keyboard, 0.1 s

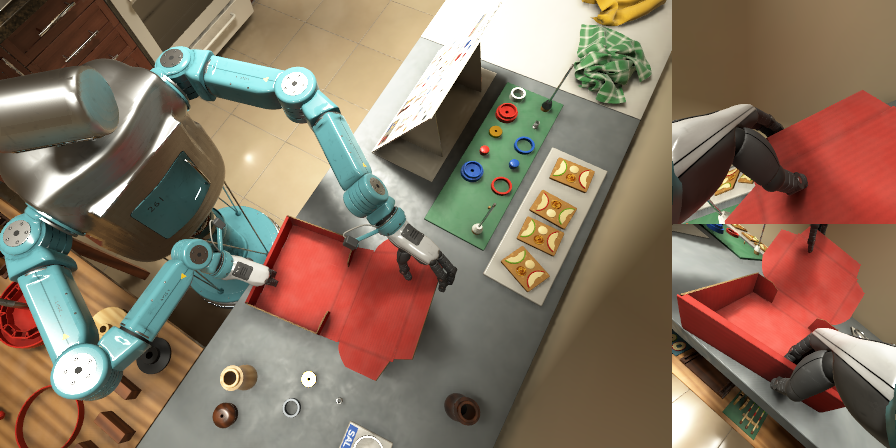R -276 961 236, 5 99 16, 91 3 -42, 4, tips 15 38 124, 21 56 124, 5 58 124. L 108 819 179, 18 86 -48, -85 38 36, 62, tips 15 -9 124, 21 -85 126, 4 -86 125. Base. Camera 984, -9 93 35, 100 10 0

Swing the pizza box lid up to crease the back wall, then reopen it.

R> x4 L> a4 f1 w2 k2 l4 x1
